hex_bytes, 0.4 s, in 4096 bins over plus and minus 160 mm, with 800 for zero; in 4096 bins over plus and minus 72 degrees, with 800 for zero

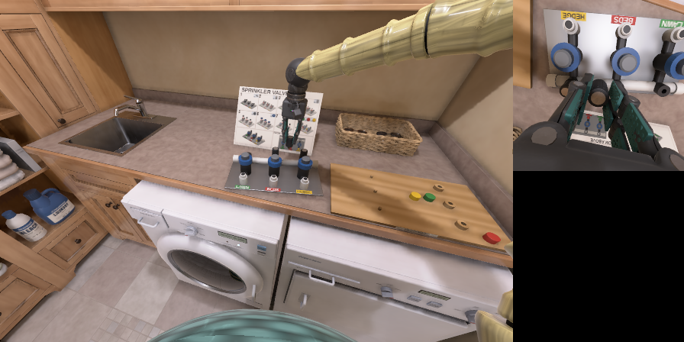R 136 379 659, -1 100 -1, -94 0 33, 27. Base. Camera 558, 0 65 76, 100 0 0

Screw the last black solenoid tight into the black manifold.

80AC8C8E880380252CFFF800800800
